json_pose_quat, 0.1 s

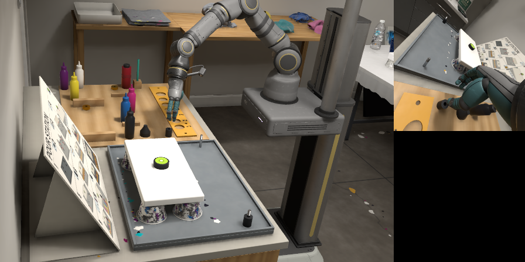R 529 211 93, 0 0 -100, 43 90 0, 35, tips 13 16 104, 18 63 105, 4 63 105. Base. Camera 878 1548 741, -27 -85 -45, -96 26 10
{"arm": {"position": [0.529, 0.211, 0.093], "rotation": [0.001, -0.220, -0.976, 0.000], "gripper": 0.035, "thumb": [0.013, 0.016, 0.104], "index": [0.018, 0.063, 0.105], "middle": [0.004, 0.063, 0.105]}, "base": [0.000, 0.000, 0.000]}

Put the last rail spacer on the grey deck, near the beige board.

{"arm": {"position": [0.539, 0.195, 0.071], "rotation": [0.000, -0.193, -0.981, 0.000], "thumb": [0.013, 0.015, 0.104]}}
